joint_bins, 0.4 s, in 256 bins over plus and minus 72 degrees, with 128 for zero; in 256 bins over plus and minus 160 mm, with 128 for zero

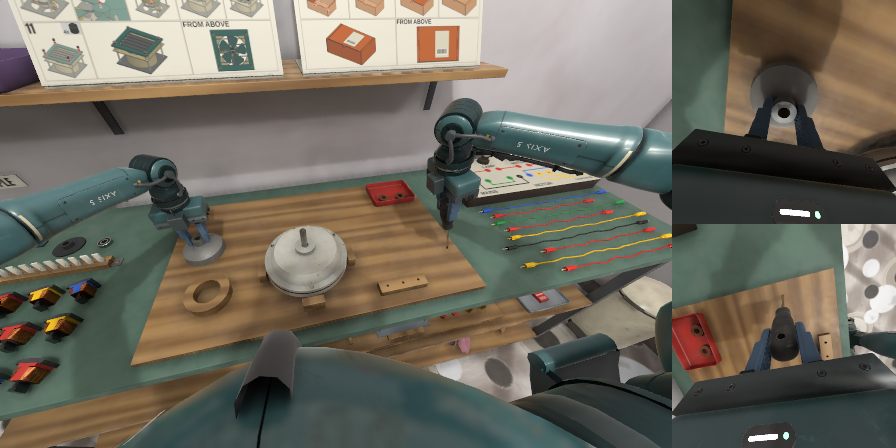R joints 96 62 -96 106 -98 100 -47, 441 -358 175, 0 -27 -96, -100 0 0, 32. L joints 82 34 -93 63 -93 80 -145, 584 258 66, 1 0 -100, 9 -100 0, 31. Torso joints 387. Base. Camera 109 -17 518, 70 -16 -70, -22 -98 0

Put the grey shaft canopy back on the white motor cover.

120 125 127 129 139 104 134 64 128 128 128 128 128 128 128 62 127 128 128 128
